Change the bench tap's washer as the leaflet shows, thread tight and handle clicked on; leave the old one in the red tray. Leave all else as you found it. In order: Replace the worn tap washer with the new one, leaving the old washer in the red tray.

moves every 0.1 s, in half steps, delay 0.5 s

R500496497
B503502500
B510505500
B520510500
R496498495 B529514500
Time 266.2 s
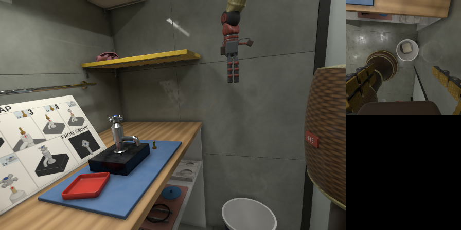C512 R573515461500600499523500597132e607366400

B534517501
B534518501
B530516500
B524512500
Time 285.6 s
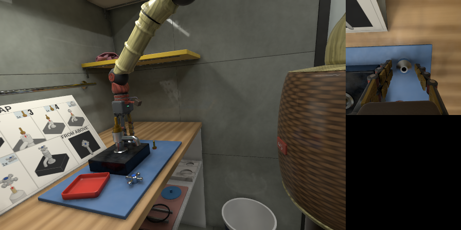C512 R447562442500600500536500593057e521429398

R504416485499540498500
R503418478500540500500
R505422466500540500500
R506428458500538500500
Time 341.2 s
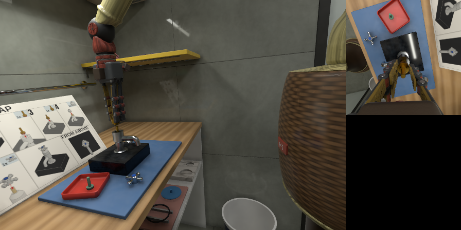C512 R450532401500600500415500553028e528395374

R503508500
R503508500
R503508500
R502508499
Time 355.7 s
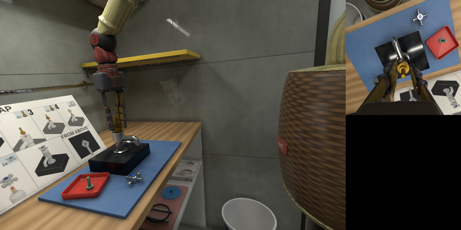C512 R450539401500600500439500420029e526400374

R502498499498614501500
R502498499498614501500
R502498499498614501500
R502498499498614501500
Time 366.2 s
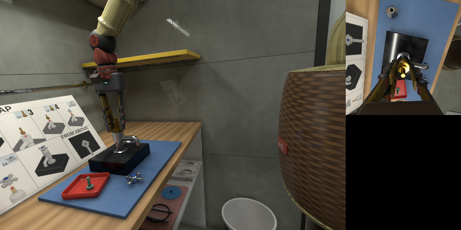C512 R450540400500600500599500487028e526400374

R503496500500500500500
hold
hold
R503486500
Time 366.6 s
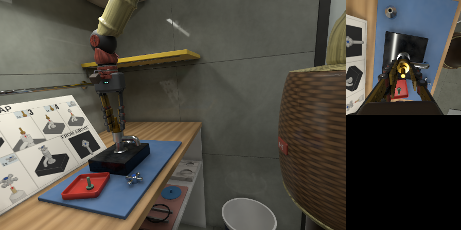C512 R450540400500600500599500487030e526400374

R503468500
R503444500500496500500
R504430499500488500500
R503430510500478500510
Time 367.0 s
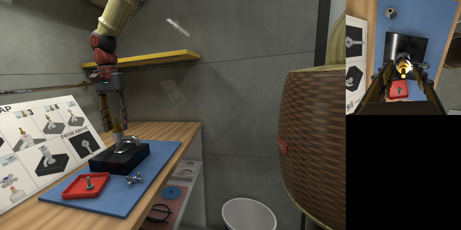C512 R450540400500600500599500487047e526400374

R500442530500468500500
R497462552500464500500
R493480568500462500500
R495492574500462500500
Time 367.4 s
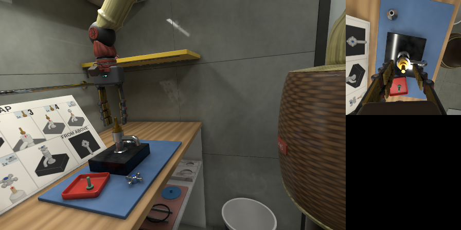C512 R450531400500600500600500490047e529394373

R497496575502462499500
R495498574502462499500
R496502571500462500500
R497512570501462502500
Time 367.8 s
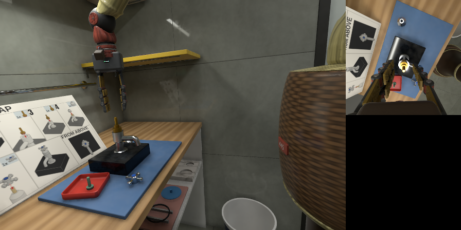C512 R449522409499600500599501514050e531393377

R497522565501462502500
R498540557503462500500
R497552545503462500500
R498560534503462500500
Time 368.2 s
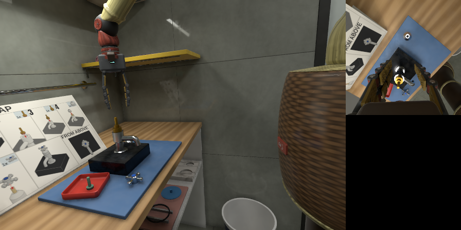C512 R448523425500600499591500540057e529398385

R500564523501462502500
R501566514501462502500
R502568509501462502500
R499568506501462502500
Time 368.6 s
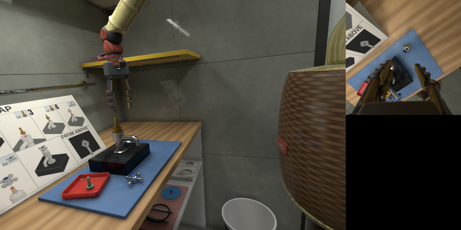C512 R447531437500600500577500564057e527407392

R501570502501462502500
R501562502503466500500
R503548498503474500500
R502528496501484502500
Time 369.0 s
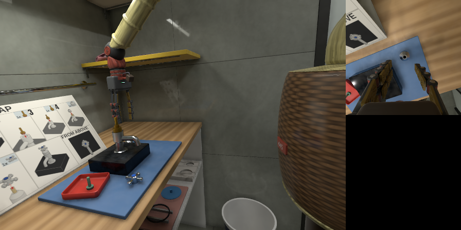C512 R446547441500600499554500584057e524418396

R502510496
hold
R503496498500500500500
hold
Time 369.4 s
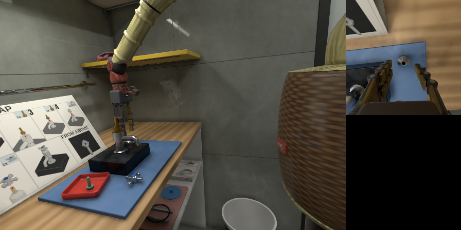C512 R446558442501600500536500593057e521428398

hold
R502518499
R503540500500500500475
R504550499
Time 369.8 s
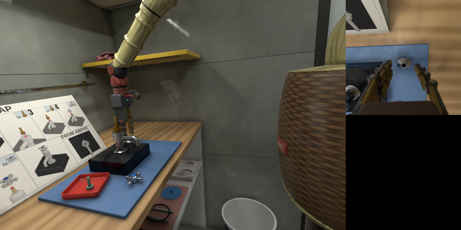C512 R446560442500600500533500594057e521429398

R500536500
R500516497
hold
hold
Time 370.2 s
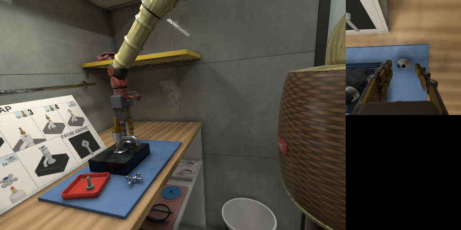C512 R447565442500600499533500594057e520433399

R503496498
hold
Re491508502
R502496499501500502493
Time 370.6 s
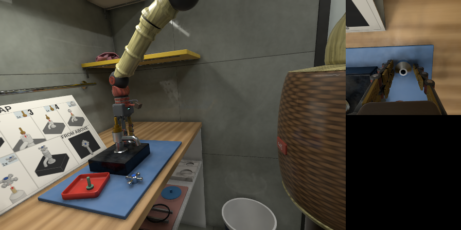C512 R446570442500600499533500594041e520437399

hold
hold
hold
hold
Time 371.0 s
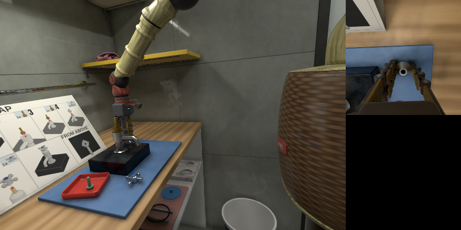C512 R446570442500600500533500594038e519436399

R503476498
R503452498
R500422497
R504406495
R502392493
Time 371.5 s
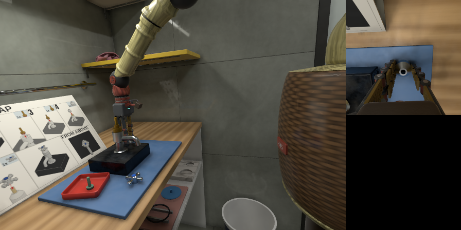C512 R447570442500600500533500594038e519436399

R502386493
R504386485
R504388475
R505394456
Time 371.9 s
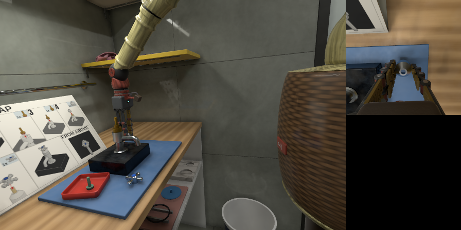C512 R447555442499600500533500594038e522425398

R506406438
R509432416
R511458399
R511482389
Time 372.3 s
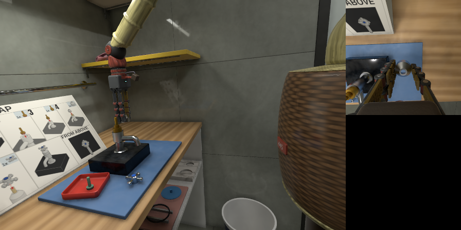C512 R447535440499600500533500594038e526409394

R511494389
R510504400
R510510417
R506516448
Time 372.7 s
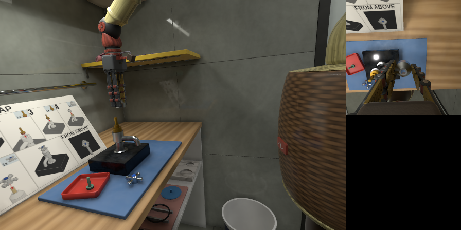C512 R449521422499600501533500594038e530396384

R505520474
R502512493
hold
hold
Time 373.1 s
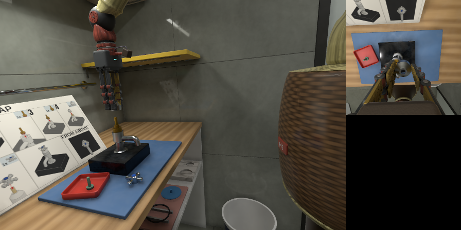C512 R450522402500600501533499594038e531390374

hold
hold
hold
R502498503
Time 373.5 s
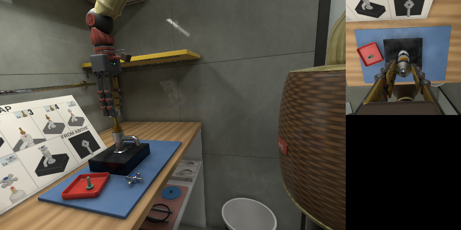C512 R450525401500600500533500594038e530391373

hold
hold
hold
R504512499
R504528499
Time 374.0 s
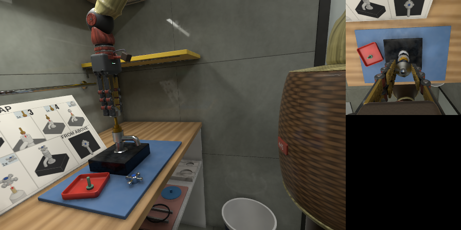C512 R450525401500600500533500594038e530391373

R503536500
R501530502
R503524500
R504522499500500500500
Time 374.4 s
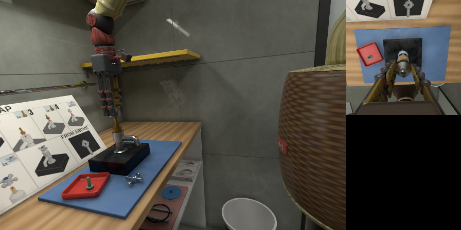C512 R450526401499600500533500594038e530391373

R503520500
R503522500
R503520500
R503518500
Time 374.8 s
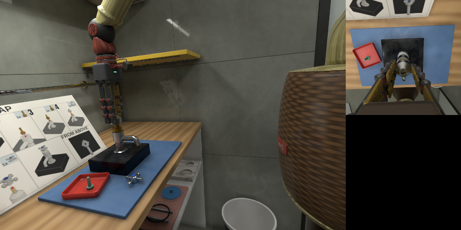C512 R450533401500600500533500594038e528396374

hold
hold
R503498500
hold
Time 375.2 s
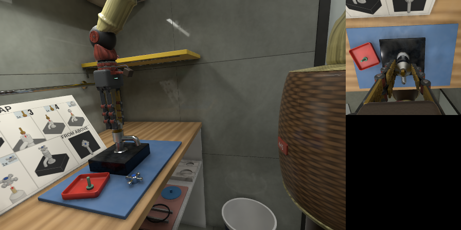C512 R450539401500600500533500594038e526399374

R503498500500500500519
hold
hold
hold
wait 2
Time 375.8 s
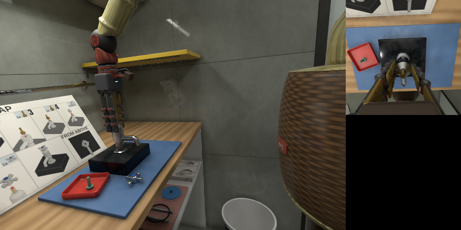C512 R450540401500600500533500594038e525400375

R502492499
R502478499
R503460500
R503438500
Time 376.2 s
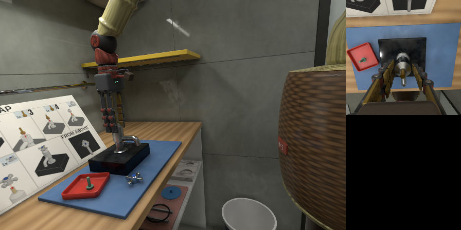C512 R450540401500600500533500594054e525400375

R506424495500500500517
R520430467
R537446437
R550472410
